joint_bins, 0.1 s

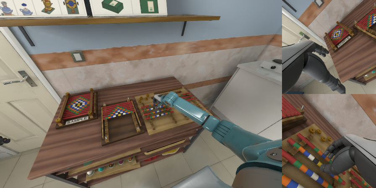R joints 29 40 -31 88 22 -52 34, 570 -337 866, 14 -2 -99, 99 -8 14, 27, tips 15 26 125, 24 68 126, 6 68 125. L joints 119 93 -104 142 68 -73 52, 367 336 1105, 0 0 -100, -100 0 0, 96, tips 15 12 123, 21 -106 124, 4 -106 125. Torso joints 367. Base. Head -22 41. Camera 127 -31 1431, 70 -28 -65, -37 -93 0

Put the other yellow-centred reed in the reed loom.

128 126 127 123 129 131 127 41 128 128 128 128 128 128 128 123 128 128 128 128 128 128 128 128 255 128 128 128 128 128 128 128 128 128 128 128 128 128 128 128
